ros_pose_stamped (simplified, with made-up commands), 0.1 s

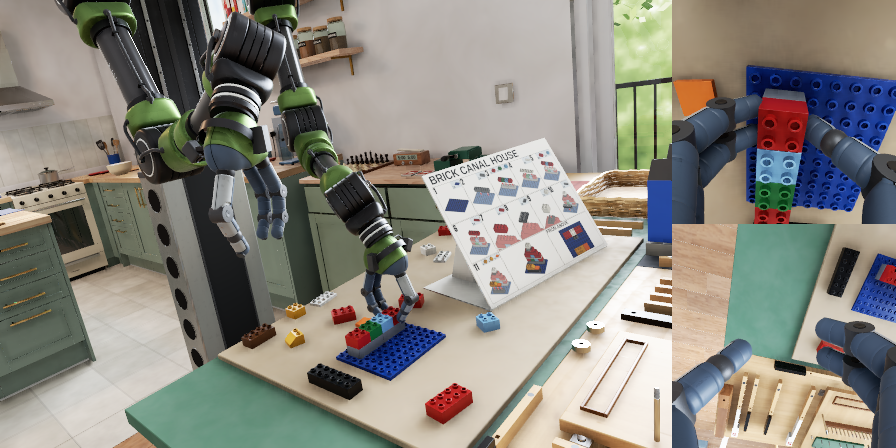R 600 -320 316, 0 0 -100, -33 94 0, 45, tips 0 -32 145, 12 30 146, -12 31 146. L 538 -16 54, -3 0 -100, 100 -3 -3, 25, tips 0 20 144, 12 -22 146, -12 -22 146. Base. Camera 1102 -652 467, -70 66 -25, 71 69 -17
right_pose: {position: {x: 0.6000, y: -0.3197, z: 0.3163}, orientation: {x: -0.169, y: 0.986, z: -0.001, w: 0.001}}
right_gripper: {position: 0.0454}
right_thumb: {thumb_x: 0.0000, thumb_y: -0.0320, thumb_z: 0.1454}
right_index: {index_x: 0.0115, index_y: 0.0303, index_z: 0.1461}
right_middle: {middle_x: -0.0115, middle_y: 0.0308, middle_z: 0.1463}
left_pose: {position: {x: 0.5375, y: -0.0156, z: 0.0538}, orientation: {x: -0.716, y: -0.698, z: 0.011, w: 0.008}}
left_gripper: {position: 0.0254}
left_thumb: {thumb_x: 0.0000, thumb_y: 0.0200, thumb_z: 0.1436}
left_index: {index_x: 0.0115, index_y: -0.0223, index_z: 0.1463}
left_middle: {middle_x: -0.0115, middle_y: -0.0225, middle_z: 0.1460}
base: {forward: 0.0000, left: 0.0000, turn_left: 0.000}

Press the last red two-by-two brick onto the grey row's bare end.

right_pose: {position: {x: 0.6003, y: -0.3199, z: 0.3161}, orientation: {x: -0.169, y: 0.986, z: -0.002, w: 0.001}}
right_thumb: {thumb_x: 0.0000, thumb_y: -0.0317, thumb_z: 0.1447}
right_middle: {middle_x: -0.0115, middle_y: 0.0310, middle_z: 0.1463}
left_pose: {position: {x: 0.5365, y: -0.0156, z: 0.0518}, orientation: {x: -0.716, y: -0.698, z: 0.011, w: 0.009}}
left_gripper: {position: 0.0266}
left_thumb: {thumb_x: 0.0000, thumb_y: 0.0218, thumb_z: 0.1438}
left_index: {index_x: 0.0115, index_y: -0.0239, index_z: 0.1463}
left_middle: {middle_x: -0.0115, middle_y: -0.0241, middle_z: 0.1461}
base: {forward: -0.0003, left: 0.0000, turn_left: 0.000}
